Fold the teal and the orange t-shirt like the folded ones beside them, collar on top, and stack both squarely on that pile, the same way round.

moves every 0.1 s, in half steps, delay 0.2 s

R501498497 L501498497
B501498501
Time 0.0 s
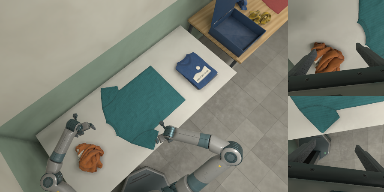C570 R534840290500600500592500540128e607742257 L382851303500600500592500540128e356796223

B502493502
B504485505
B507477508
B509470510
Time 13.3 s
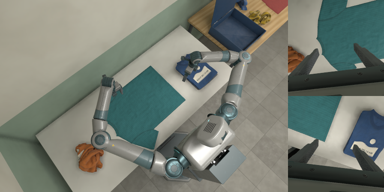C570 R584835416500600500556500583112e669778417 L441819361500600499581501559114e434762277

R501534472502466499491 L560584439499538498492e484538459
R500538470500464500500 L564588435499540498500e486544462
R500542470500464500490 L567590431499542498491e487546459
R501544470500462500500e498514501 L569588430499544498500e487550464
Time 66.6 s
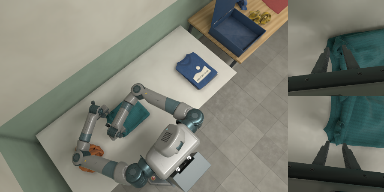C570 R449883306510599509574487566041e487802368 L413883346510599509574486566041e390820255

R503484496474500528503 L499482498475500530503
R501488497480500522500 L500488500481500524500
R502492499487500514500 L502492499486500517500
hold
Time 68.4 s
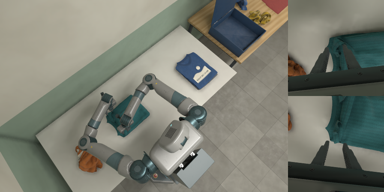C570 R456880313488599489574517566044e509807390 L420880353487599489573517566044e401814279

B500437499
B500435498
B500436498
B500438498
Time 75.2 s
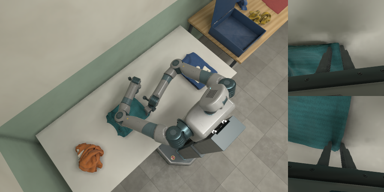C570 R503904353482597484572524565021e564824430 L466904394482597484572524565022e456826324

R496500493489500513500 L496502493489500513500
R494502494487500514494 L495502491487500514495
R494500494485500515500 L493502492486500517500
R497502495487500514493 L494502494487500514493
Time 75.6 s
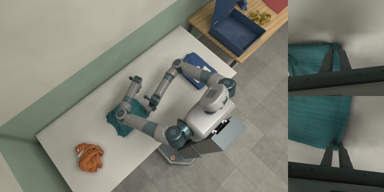C570 R502904353477595480571530564017e568826432 L465904394477595479571531564017e458825327

R501502497491500509494 L497502495491500509493
R504504498
hold
hold
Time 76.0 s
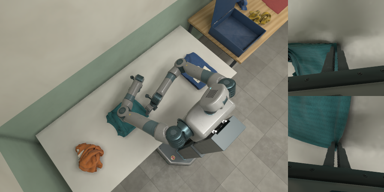C570 R501904352470591473568541561009e574829435 L464904393470591473568541561009e460825332

hold
hold
L501506497
hold
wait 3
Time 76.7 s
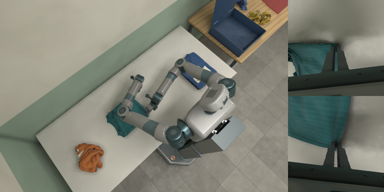C570 R501904352469591472567541561008e575829435 L464904393469591472567541561009e460825332

hold
hold
hold
L500506496
hold
hold
hold
hold
hold
hold
hold
hold
L501506497
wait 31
R501500497 L500502496
R501494497501500497500 L500496496502500499500
R500482496503500496500 L499484494504500498500
R499470494504500495500 L496470493504500495500
R497452490506500494500 L495452491506500494500
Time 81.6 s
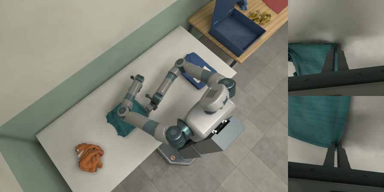C570 R501903352469591472568541561008e574829435 L464904393469591472567541561008e460825332

R495436491507502492500 L493436492505500493500
R493420488507500492500e451442495 L493420492507500492500e462444480
R492408486509500491500e445432492 L490408490509500491500e453426478
R488400486509500491500e440424487 L487398489510500490500e449408473
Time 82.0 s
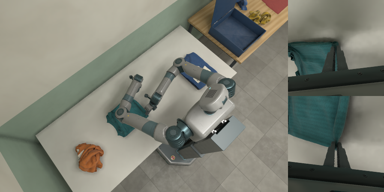C570 R500897351472593475569537562008e570825435 L463898392472593475569538562007e457823328

R486396483509500488500 L484394484509500488500e451412465
R484392479509500488500 L482390480509500488500e456420462
R480392477509500488500 L478390478509500488500e461426458
R477392474509500488500 L476390477508500489500e462416457
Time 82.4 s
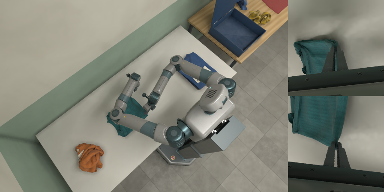C570 R498884349476595479571531563008e561813433 L461885390476595479570532564007e449809324

R474392473510500490500 L474392473508500489500e466418455
R476392472510500490500 L474392473508500489500
R477392474510500490500 L475390475509500488500
R479392475510500490500 L477390479510500490500
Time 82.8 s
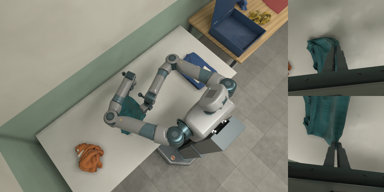C570 R494864345484598485573522565008e550800427 L457865386483597485573523565007e442796316

R484390479509500491500 L480390481510500490500e482434455
R490388485509500491500e477448471 L488388486509500491500e486422467
R496388493509500491500e474418466 L493386492509498491500e490422474
R500386496509500491500e483440477 L501384497507500492500e495432482
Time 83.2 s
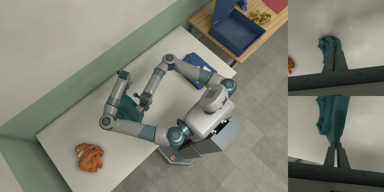C570 R490847341489599491574514566008e542787419 L452848383489599491574514566007e438786307

R502386499509500491500e484404470 L502384499507500492500e498424485
R504386498507500492500e492388473 L502384499507500492500e500424488
R502388499507500492500e499374473 L502386499507500492500e502428492
R505396497505500493500e506376474 L504396498505500493500e504430491
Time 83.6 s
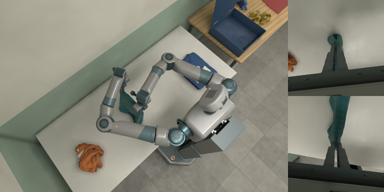C570 R489829340494600495574508566008e538775414 L451829382494600495574508567007e437774303

R504408498506500494500e508396473 L504408500504500495500e505438493
R504424500504500495500e506422478 L504424500504500495500e508450493
R504438500 L504438500
R504456500501500497500 L504456500503500496500
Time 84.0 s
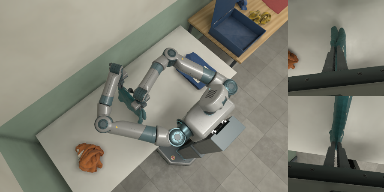C570 R489812340499600499575502567008e539755409 L451812381498600498574502567006e438762301

R503470501502500499500e503470489 L503470501
R503482501502500499500e501478490 L503482501
Re501486493
hold
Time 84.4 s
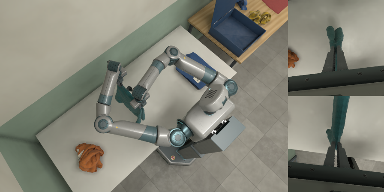C570 R489804340500600500575500567008e539747407 L451804381500600500574500567006e438757300

hold
hold
hold
hold
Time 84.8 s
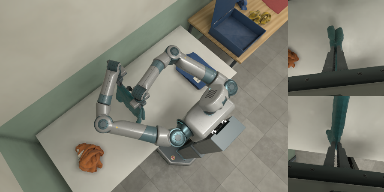C570 R489803340501600500575499567008e540745406 L451803381501600500574499567006e439756300

L504496500
hold
hold
L504498500
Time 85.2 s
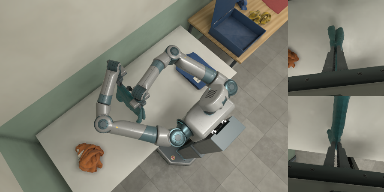C570 R489803340501600500575499567008e540745406 L451803382501600500574499567006e439756300

R504498500 L504498500
R505498502 L505498502500498500500
R508498507500498500500 L505498504
R510498515500494500500 L504496507500494500500
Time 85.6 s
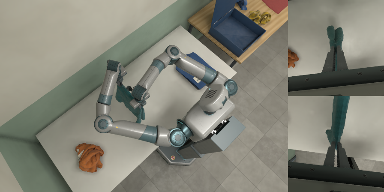C570 R489803340501600500575499567008e540745407 L451803382501600500574499567006e439756300

R514498522502492499500 L504496511503492501500
R518498529502490499500 L504496516503490501500
R522496536502488499500 L504496520502488499500
R525496546502484499500 L505496525502484499500
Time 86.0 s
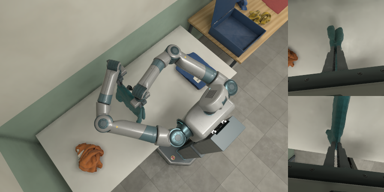C570 R489803342501600500573499568008e541745408 L451803383501600500573499569006e439756301

R528496555502482499500 L505496529502482499500
R531498565501478497500 L505494534502480499500
R533496573503476496500 L505494538504476498500
R537496580503474496500 L507494542504474498500
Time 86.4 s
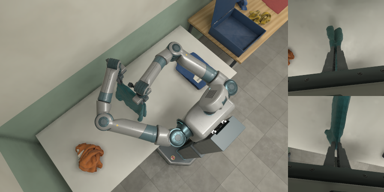C570 R493803349501600502567498574008e544746414 L451803386501600501567498574006e439756304

R539494588505472497500e548496562 L508494544504470500500
R541494594505470497500e560476563 L508494544504470500500
R543494599505468497500e565476564 L509494545506468499500
R543494602505466497500e564490565 L512494546505468497500
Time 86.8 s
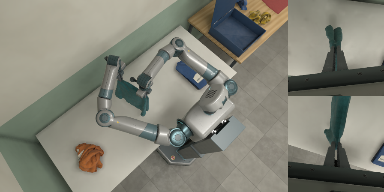C570 R497803362502600503556496583008e550747424 L452803393502600503556496583006e441756309

R541494603505466497500e560504563 L512494546505466497500
R537496605505466497500e564494558 L514494547506466499500
R536496606505468497500e571484554 L513496545506466499500
R536494606506468499500e573486553 L516494546506468499500
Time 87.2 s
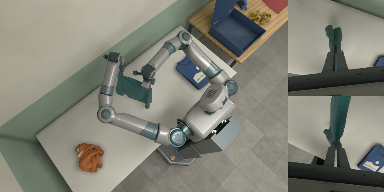C570 R504802378502600506540493592008e560744435 L453802400502600506540493592006e442755314

R536492606506468499500e570498553 L517494543506468499500
R534494607506468499500e567510552 L520492544506468499500
R534496607506466499500 L522494545506468499500
R529496607506466499500 L522494545504466500500
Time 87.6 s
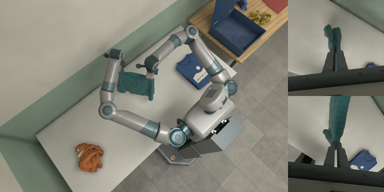C570 R509802396502600509522490597008e572742444 L454802408502600510522490597006e444754319

R529496607506466499500e571496538 L524494544504466500500
R528494608506468499500e573488533 L526494543505466502500
R525492607507468501500e570494532 L528494542507468501500
R524494606505468502500e566508532 L528494542507468501490
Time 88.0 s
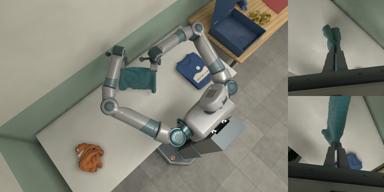C570 R513801413500599512503488599008e583744451 L457801415500599512503488599006e446753325

R521494605505468502500 L528494542507468501500
R520496603507468501500 L528494542505468502500
R517496598507470501500 L529494541505470502500e526488543
R515494590505472502500 L529494536505472502500e525484537
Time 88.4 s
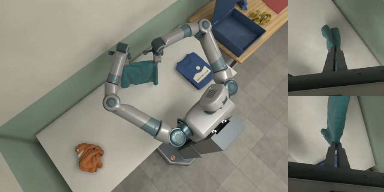C570 R516801431497599515485485598007e594744457 L461801422497599515485484598005e449752330

R513494582505474502500 L527494533505474502500e524488535
R513494573505476502500 L524496528504476503500
R510496563504478500500 L521496525503478501500
R507496553503482501500 L519496522503482501500
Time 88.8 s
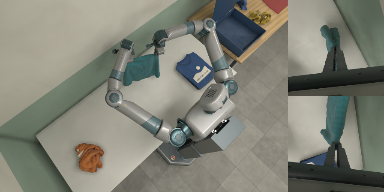C570 R518800445495598517472482594007e602746461 L465800429494598517471482594005e453749335

R505496545503486501500 L517496518503484501500
R504496537503488501500 L515496515503488501500
R504496528503490501500 L512496509503490501500
R502496517 L507496505
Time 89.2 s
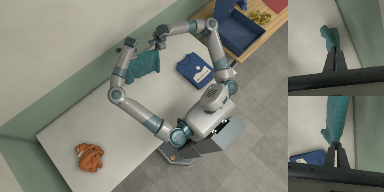C570 R520800456492598518460481590007e607748462 L469800434491598518460480589005e456749339

R502498508503496501500 L505498502500496500500
R502498504
L502498499500498500500
hold
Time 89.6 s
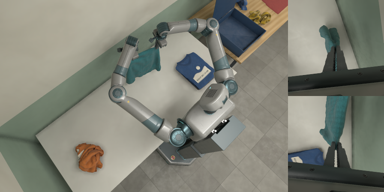C570 R520800460491598518456480588007e608749463 L470800435490598518456479587005e457748341

hold
hold
hold
hold
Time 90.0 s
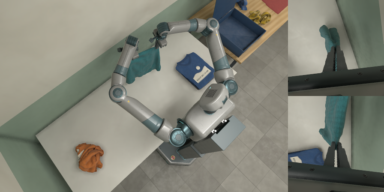C570 R520800461491598519456479587007e609749463 L470800436490598518455479587005e457748341

R500496496 L499498494
R499496494
hold
hold
L500496496
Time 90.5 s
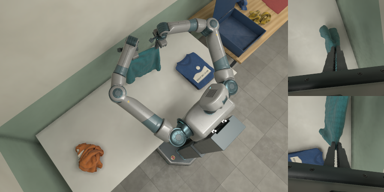C570 R520800461491598519456479587007e608749463 L470800435490598518455479587005e457748341

hold
hold
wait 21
B499499501
B497494502
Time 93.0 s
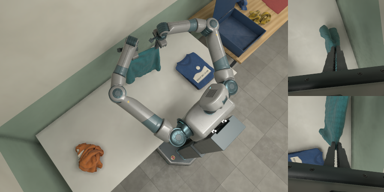C570 R520800460491598519456479587007e608749463 L470800435490598518455479587005e457748341

B493488503
B490481505
B487475506
L509496500 B484470508
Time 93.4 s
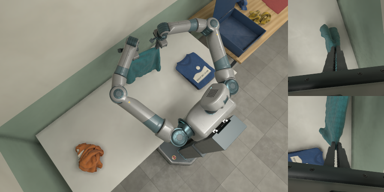C570 R521800460491598519455479587007e610749463 L471800435491598518455479587005e459748341

R505498502498500501500 B481465509
B479460510
B477455512
R504498500 B475452513
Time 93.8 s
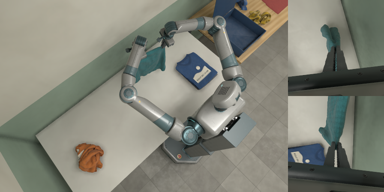C570 R534800462490598518453479586007e621749467 L485800435490598518453479586005e473748341

B472448514
B471445514
B470442515
B469440516
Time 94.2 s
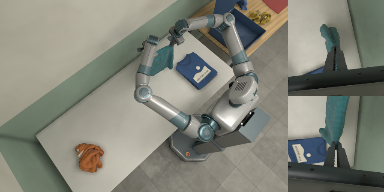C570 R552800466490598517449480584007e638749474 L504800437489598517449479584005e495748342

B467438516
B467437516
B467436517
B467436517
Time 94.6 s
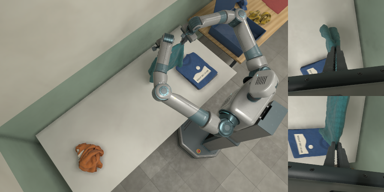C570 R574800471489598517445480581007e659749483 L528800440488598517445479581005e522748344

B467437516
B468439516
B469441516
B470443515
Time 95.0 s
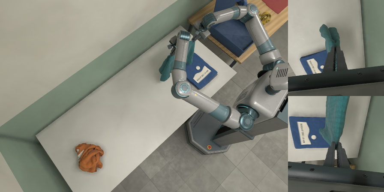C570 R594800477488598516442480579007e681749494 L549800443487598516442479578005e552748348

B472445514
B473449513
B475453512
B478457511
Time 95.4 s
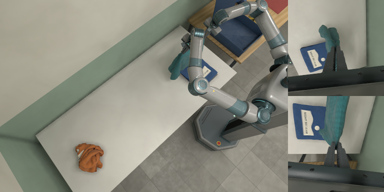C570 R616800484487598516438480576007e700749504 L573800449486598516438479575005e578748353

B480462510
B482467509
B485472508
B488478506
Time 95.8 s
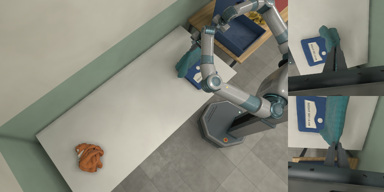C570 R629800489486598515436480574007e714749513 L587800453486598515435479573005e597748358

B491484504
B495489503
hold
hold
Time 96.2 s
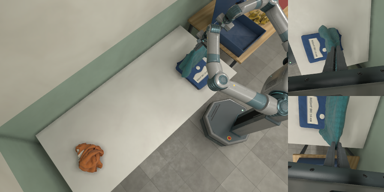C570 R638800493486598515434480572007e721749518 L596800455486598515434479572005e608748360

hold
hold
hold
hold
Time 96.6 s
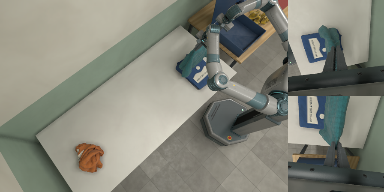C570 R637800493486598515434480572007e722749519 L596800455486598515434479572005e609748361

hold
hold
hold
hold
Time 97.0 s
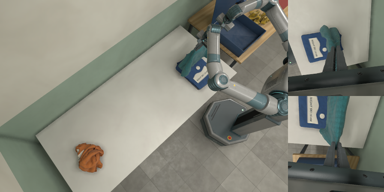C570 R638800493486598515434480572007e722749519 L596799455486598515434479572005e609748361

hold
hold
hold
hold
